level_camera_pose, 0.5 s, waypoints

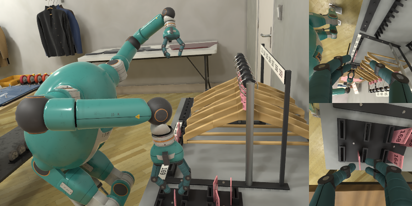R 6 485 644, 9 100 -2, 99 -9 -8, 21, tips 0 -20 145, 12 19 147, -12 18 147. L 77 242 1423, 2 84 -54, 100 1 6, 42, tips 0 30 145, 12 -29 147, -12 -29 146. Base. Camera 547, -3 33 94, 99 10 0
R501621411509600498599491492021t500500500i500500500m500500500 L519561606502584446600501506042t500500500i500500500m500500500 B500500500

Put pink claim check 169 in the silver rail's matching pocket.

R502629411509600498599491492002t500509500i500489500m500489500 L519561606502584446600501506041i500501500
